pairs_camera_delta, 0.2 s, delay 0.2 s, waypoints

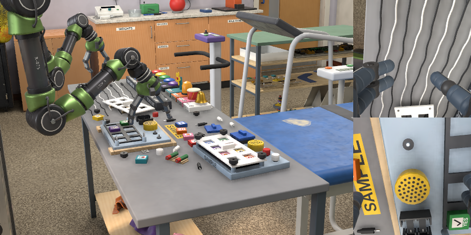R -96 0 1737, 3 95 30, -95 12 -29, 126, tips 0 -74 146, 12 72 147, -12 72 147. L -381 -233 2290, 3 95 30, 90 -16 40, 46, tips 0 32 145, 12 -31 147, -12 -31 147. Base. Camera 1387, -3 -95 -30

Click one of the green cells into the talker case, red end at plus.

R: position x=+3 y=-15 z=-14 rotation rx=+0.0 ry=+0.6 rz=+0.3 grip=-16 thumb thumb_x=+0 thumb_y=+11 thumb_z=+0 index index_x=+0 index_y=-11 index_z=+0 middle middle_x=+0 middle_y=-11 middle_z=+0 | L: position x=+0 y=+0 z=+0 rotation rx=-0.2 ry=+0.1 rz=+0.2 grip=-1 thumb thumb_x=+0 thumb_y=+0 thumb_z=+0 index index_x=+0 index_y=+0 index_z=+0 middle middle_x=+0 middle_y=+0 middle_z=+0 | base forward=+0 left=+0 turn_left=+0.0
